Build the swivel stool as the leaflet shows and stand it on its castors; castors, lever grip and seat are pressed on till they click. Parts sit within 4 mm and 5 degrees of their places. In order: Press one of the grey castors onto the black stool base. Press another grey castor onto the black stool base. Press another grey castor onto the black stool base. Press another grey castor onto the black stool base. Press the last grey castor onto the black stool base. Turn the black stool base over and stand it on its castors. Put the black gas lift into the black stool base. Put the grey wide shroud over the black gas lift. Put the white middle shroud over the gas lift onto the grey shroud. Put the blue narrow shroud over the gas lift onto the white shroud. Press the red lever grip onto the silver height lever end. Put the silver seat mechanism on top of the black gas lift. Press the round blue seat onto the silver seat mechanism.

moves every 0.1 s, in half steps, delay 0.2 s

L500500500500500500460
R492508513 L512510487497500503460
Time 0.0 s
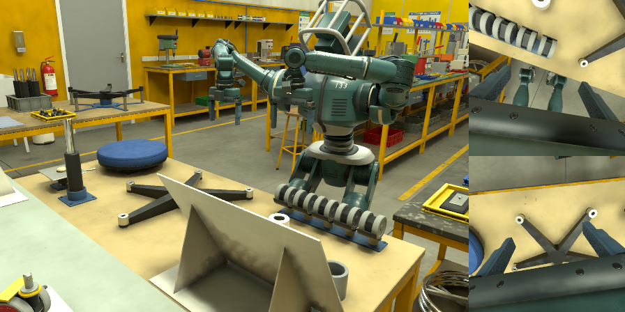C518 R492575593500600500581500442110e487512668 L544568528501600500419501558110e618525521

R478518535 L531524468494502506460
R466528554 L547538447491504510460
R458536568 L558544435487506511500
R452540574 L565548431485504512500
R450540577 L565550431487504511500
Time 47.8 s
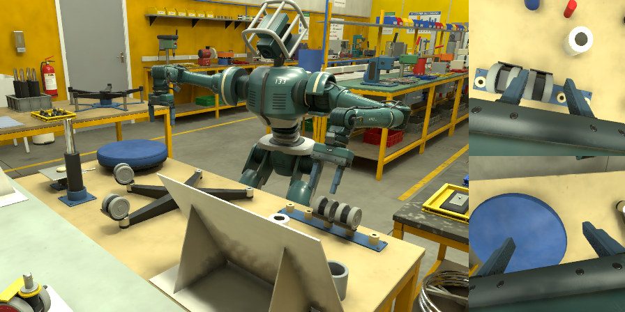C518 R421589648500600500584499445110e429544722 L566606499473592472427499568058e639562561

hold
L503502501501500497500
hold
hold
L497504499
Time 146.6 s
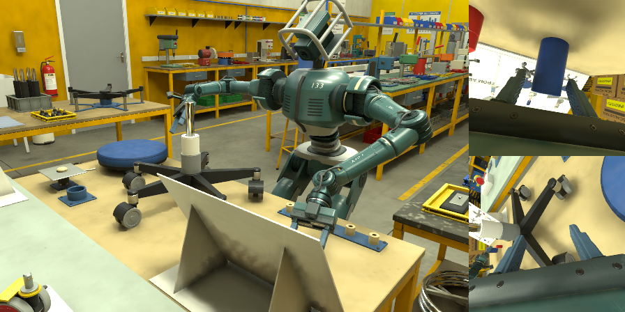C518 R440587616474557422445558561071e493558723 L542627448460555427588500452066e628559505

L500500500500500500460
L500500500500500500460
L500500500500500500460
L500500500500500500460
L500500500500500500490
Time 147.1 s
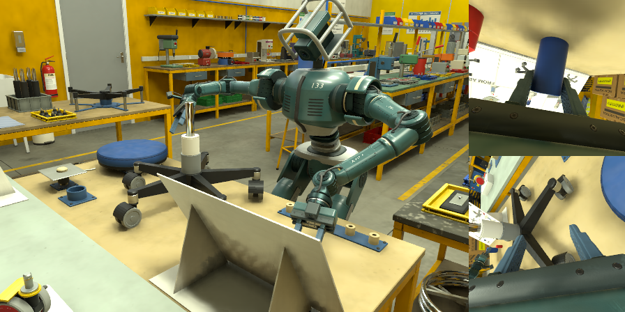C518 R440587616474557422445558561071e493558723 L542627448460555427588500452043e628559505

L500500500500500500490
L500500500500500500490
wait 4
L499472503
L493444509502502499500
L474428530502508499500
Re501500502 L457430553502514499500e497458499
L447430565503518497500
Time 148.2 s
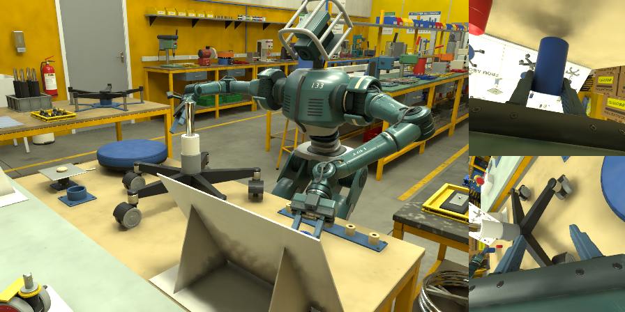C518 R440587616474557422445558561071e493558723 L540618451459556428587500450043e630555505

L443428568503520497500
L444428570503518497500
L445426568502518499500
L447422567502518499500
L447422567502518499500
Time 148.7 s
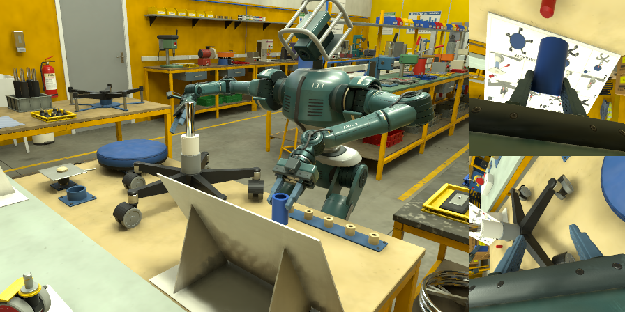C518 R440587616474557422445558561071e493558723 L526599469449559437577499437043e626544505

L448422565501518497500
L448422565501518497500e470452511
L448420565502518499500e470450512
L448420565502518499500
L448422565502518499500
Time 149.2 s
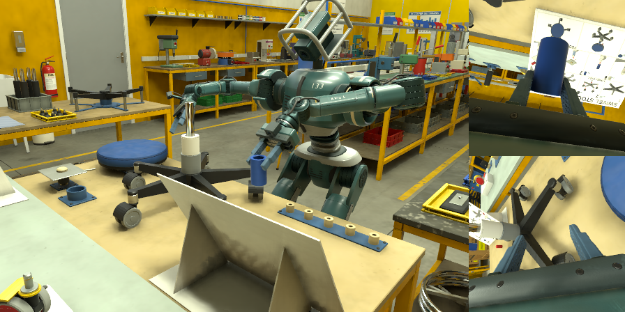C518 R440587616474557422445558561071e493558723 L512578486440560447566499425043e619533507

L448424565500518500500
L447422567501518502500
L448424569501518502500
L446426570501518502500
L446428570500520500500
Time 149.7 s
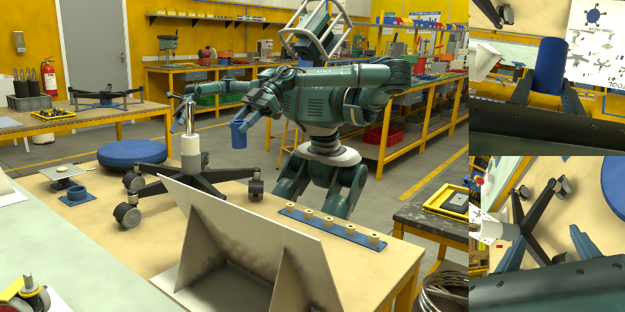C518 R440587616474557422445558561071e493558723 L498557504432561458553500415043e609523511

L445430572500520500500e453466529
L443434575499520503500e452468532
L440438578499522504500e448476533
L437444581499522504500e444482534
L436454584499522503500e440488536
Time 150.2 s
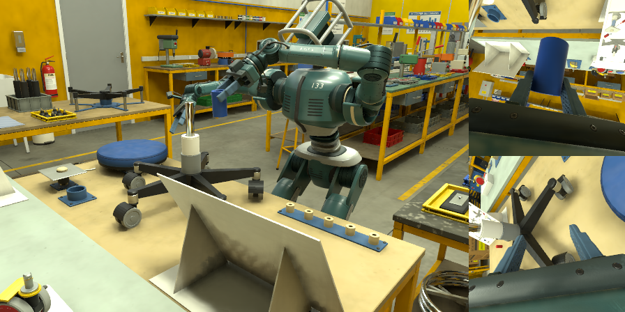C518 R440587616474557422445558561071e493558723 L483540523425560471536500407043e597515519

L435464586499524503500e439492538
L431478588499524504500e437500539
L433488587500524506500e439506538
L442500575498520505500
L457506558498514505500
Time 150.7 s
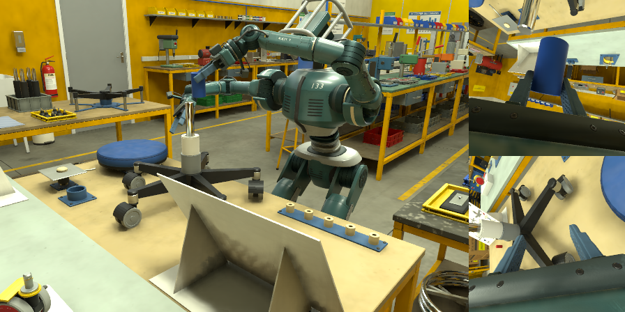C518 R440587616474557422445558561071e493558723 L465531546419558488515500401043e580514529

L477506531499508503500
L493502511
hold
hold
L504516499501500502500
L507532495
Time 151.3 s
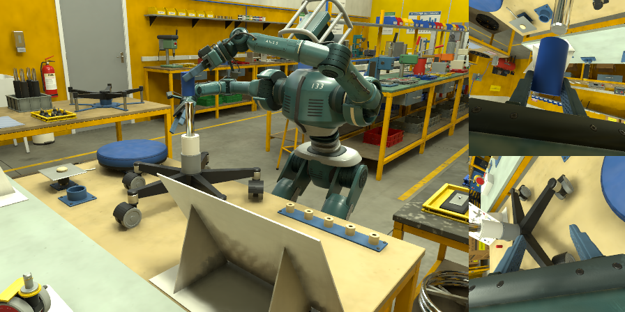C518 R440587616474557422445558561071e493558723 L460532554418556493508499400043e575515533

L505536496501502502500
L502534499
L501546502500500500500
L500560500e499514490
L499570498e499516490
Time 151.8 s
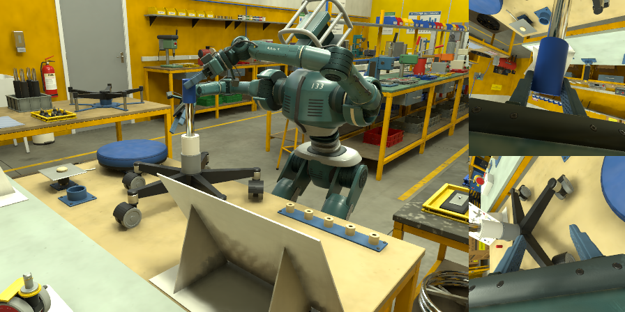C518 R440587616474557422445558561071e493558723 L460540554417555494508500400043e576519529

L500574500
L500576500
L500570500
L500558500
L500542500
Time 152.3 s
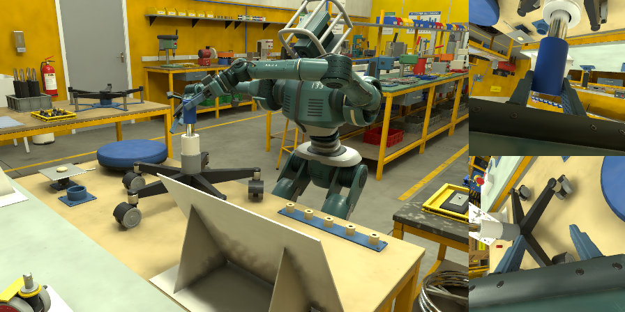C518 R440587616474557422445558561071e493558723 L460559554417555493508500400043e575525526

L500524500
hold
hold
L500504500500500500515
hold
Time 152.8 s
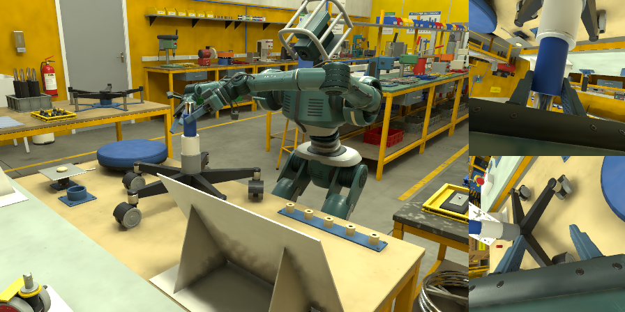C518 R440587616474557422445558561071e493558723 L460566554417555493508500400043e574528525

hold
hold
L504496501500500500507
L526482502
L549468502500500500486
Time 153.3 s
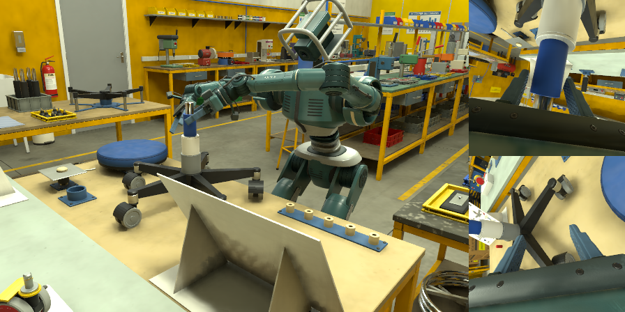C518 R440587616474557422445558561071e493558723 L461567554417555493508500400062e574528525

L573462496501498497500
L581472484504496492500
L572506458508492487500
L557542433512488481500e551504471
L550562419514484478500
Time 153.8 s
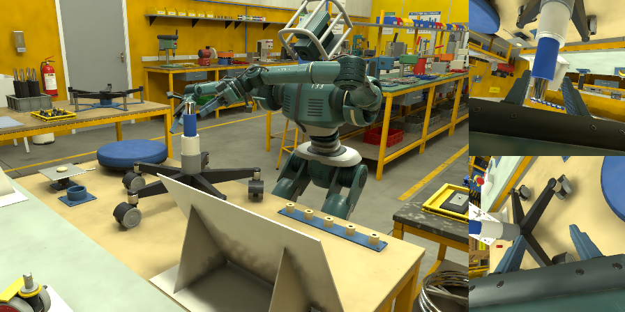C518 R440587616474557422445558561071e493558723 L476560552418557492510501401051e588523518

L548562418512484479500
L550564419512484479500
L550562419512482479500
L551560421512482479500
L551562421510482480500e529518486
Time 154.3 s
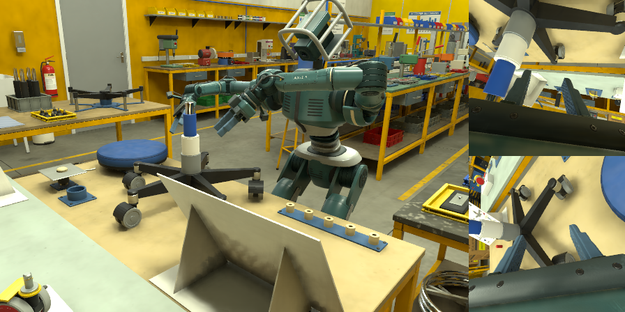C518 R440587616474557422445558561071e493558723 L490575531432572489525509404051e599528511

L549560422510482480500
L548558420508480480500
L551560421508480480500
L553560420508480480500
L551560421507480478500e511518494
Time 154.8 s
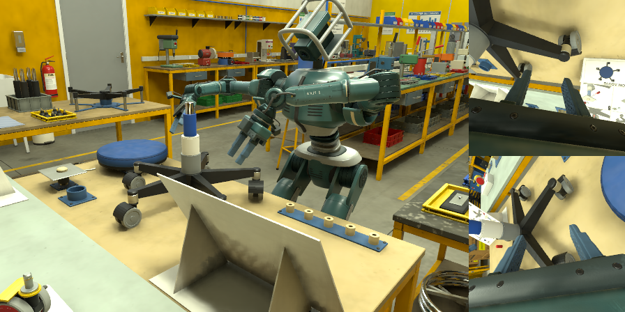C518 R440587616474557422445558561071e493558723 L503591510448584486543512411051e606535508

L551558421505480479500e505514496
L549558422506480481500
L551558421504478482500
L551558421504478480500
L548554424504480482500
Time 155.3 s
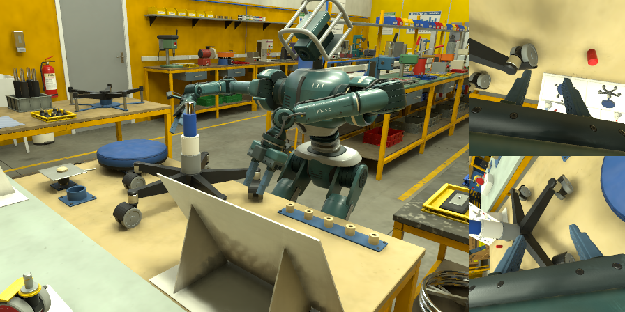C518 R440587616474557422445558561071e493558723 L517607489467593484560508421051e608541506

L541546437503482484500e485516501
L532536451500486487500
L516518473
L507508491499498498500
hold
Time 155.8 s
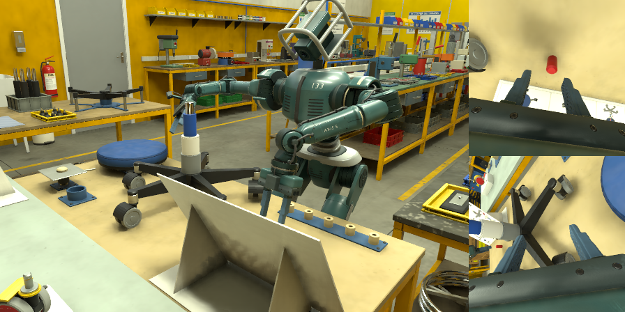C518 R440587616474557422445558561071e493558723 L527619472483597482573500431051e605545506

hold
L494526496
L491552493
L490564491
L492558490
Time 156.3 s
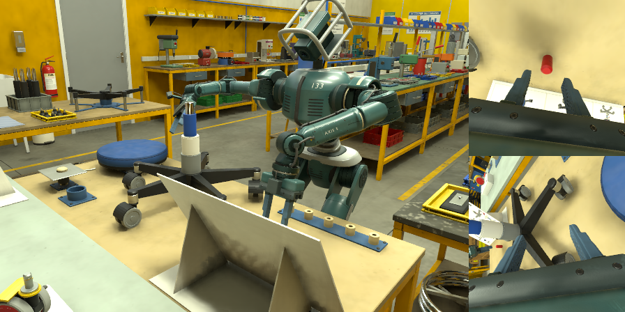C518 R440587616474557422445558561071e493558723 L527623471483597482573500432051e603549506

L492552490
L493546492
L494528496
hold
hold
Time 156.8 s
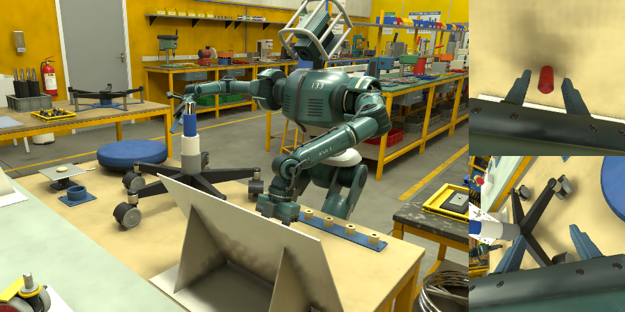C518 R440587616474557422445558561071e493558723 L525637469484597483573500431051e598557507

L500500500500500500460
L499500498500500500460
L500500500500500500460
L500500500500500500463
hold
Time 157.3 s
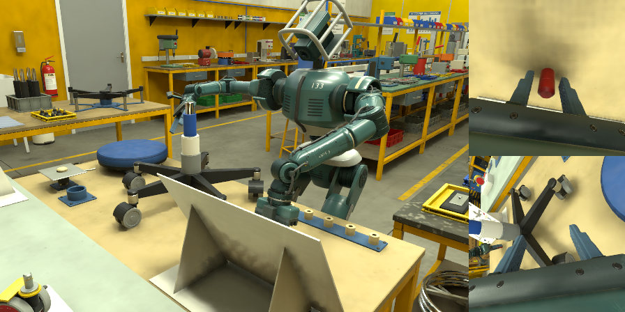C518 R440587616474557422445558561071e493558723 L525637469483597482573500431033e598557508

hold
hold
hold
L500474500e504478499
L501450502
L503432503
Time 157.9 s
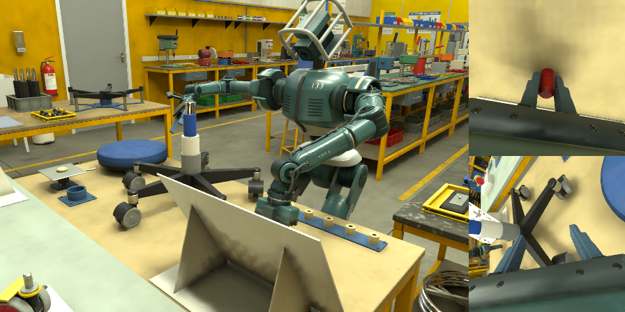C518 R440587616474557422445558561071e493558723 L525635469483597482573500431023e598556507

L509432507
L514422516
L522414526e541446496
L528412531e546444499
L530416530e545450501
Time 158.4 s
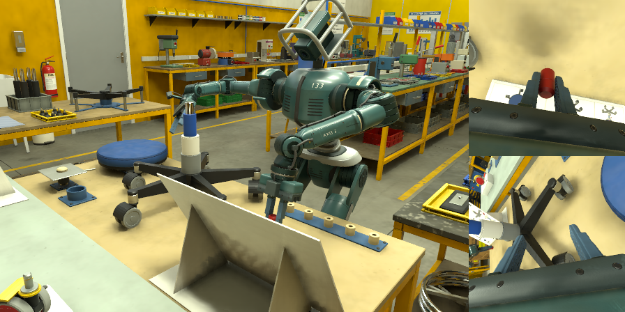C518 R440587616474557422445558561071e493558723 L528616472483597482573500431023e606544506

L526430525
L519450519
L510474511
hold
hold
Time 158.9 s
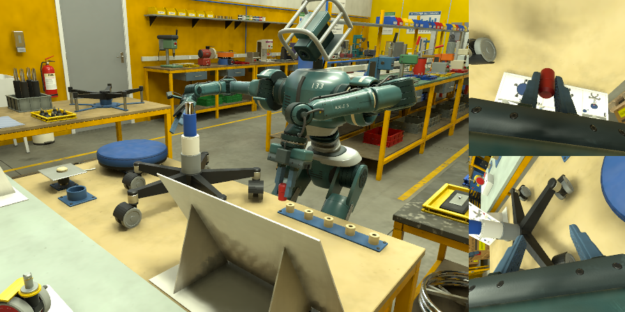C518 R440587616474557422445558561071e493558723 L533600478483597482573500432023e615535506

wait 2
B499498502
B498495505
B496492508
B495489510
B494487512
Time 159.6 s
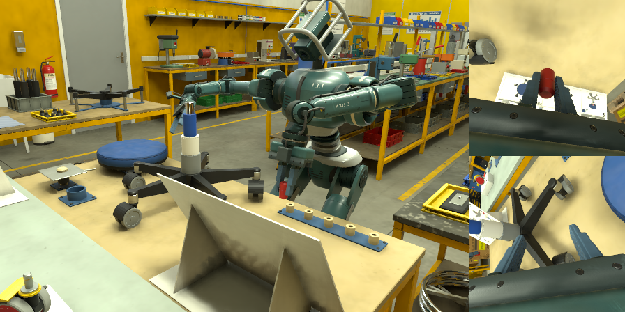C518 R440587616475557422445558560071e491558724 L534600479484597482574500432023e616535509

B493484515
B492482518
B491479520
B490477522
B489474524
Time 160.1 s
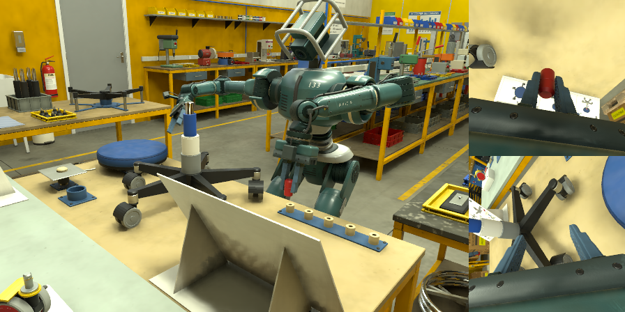C518 R438587616479557421442558557071e482558727 L539600484485597481577500436023e619535519

B488472526
B487470528
B486468530
B486467532
B485465533
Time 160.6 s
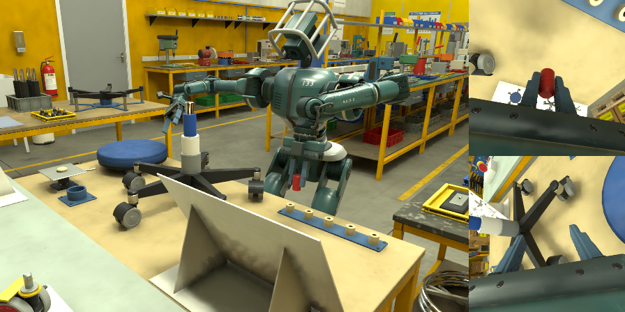C518 R433587616487557419437558551071e466558731 L546600495486597480583500444023e623535538

B485464534
B484462535
B484461537
B483460538
B483460538
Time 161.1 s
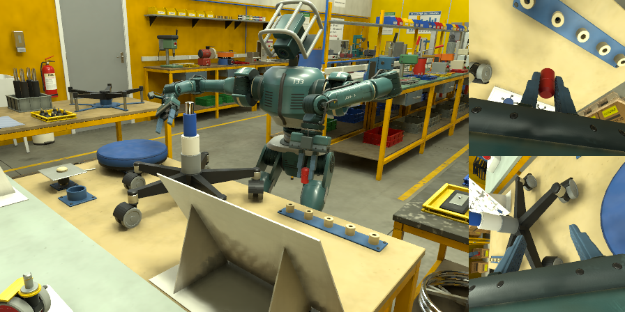C518 R427587616497557418431558543071e445558734 L555600509489597478589500455023e625536562

B483459539
B483458539
B483458539
B482459539
B482459539
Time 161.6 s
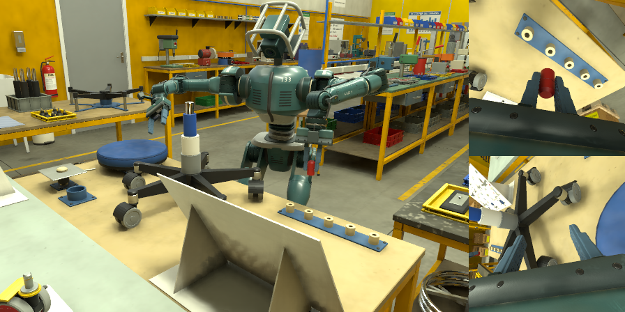C518 R420587614509557418425558533071e421558733 L562600527492597477595500468023e624536589

B483459539
B483459538
B483460538
B484461537
B485462536
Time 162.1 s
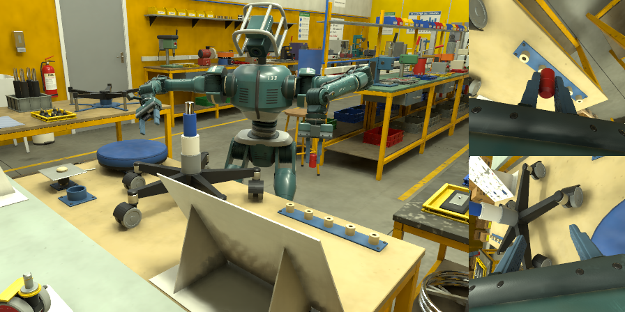C518 R414587611520557421421558522071e398558730 L567600546496597476598500482023e619536616

L499500498 B485463535
B485465533
B485466532
B486468530
B487470528
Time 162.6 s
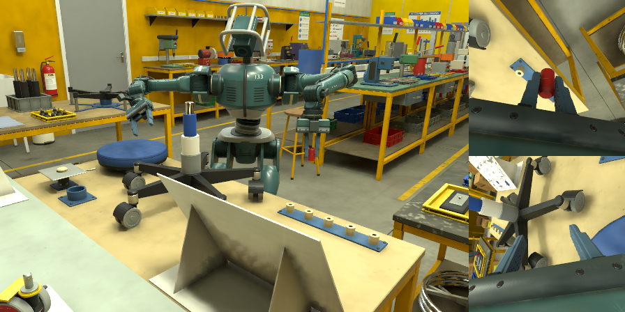C518 R408587608530557424419558511071e377558723 L568600562499597476600500495023e612535639

B488472526
B489474525
B490477523
B491479520
B492481518
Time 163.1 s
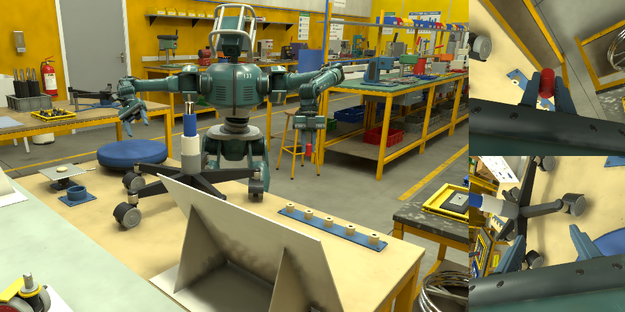C518 R405587605538557427418558503071e363558717 L568600576501597476600500505023e604535655

B493484515
B494487513
B495489510
B496491508
B497494505
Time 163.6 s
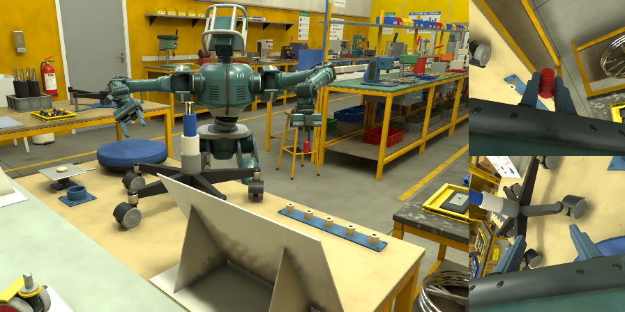C518 R403587603542557430418558498071e355558713 L568600584503597476599500511023e599535664

B498497503
hold
hold
R497502499500502500491
R482506496500508506500
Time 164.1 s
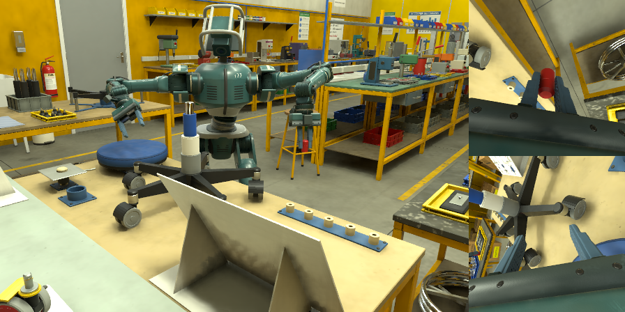C518 R402587603543557430418558497071e353558712 L567600586503597476599500512023e598535666

R463512490500514513500
R441522482498524520500
R423528478498532526500
R407532475499538532500
R398532474497542535500
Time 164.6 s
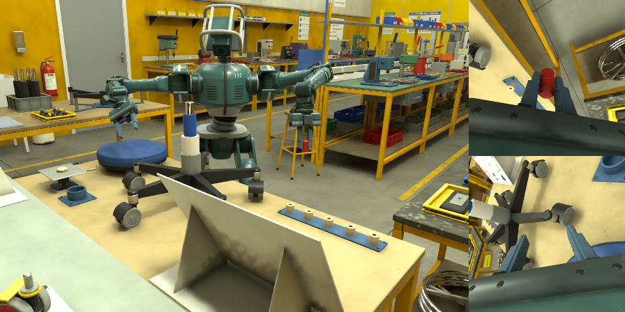C518 R393590600527561425413549508062e353557712 L567600586503597476599500512023e598535666

R396534475498542537500e501500472
R396534475498544537500e499502466
R397530477498544537500
R397530479499542534500
R409526481499538532500
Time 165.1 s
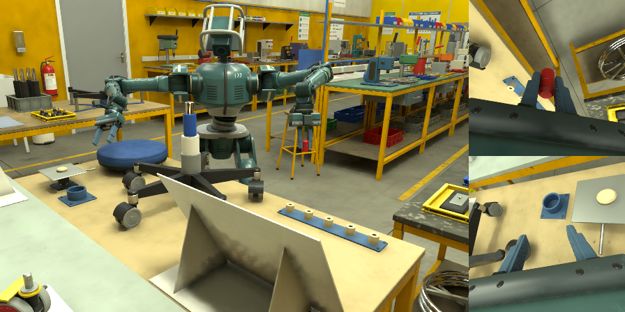C518 R366599594478561424412521542062e353556705 L567600586503597476599500512023e598535666

R423522485499532528500
R444518490499524522500
R462512494498518513500
R480506496500510506500
hold
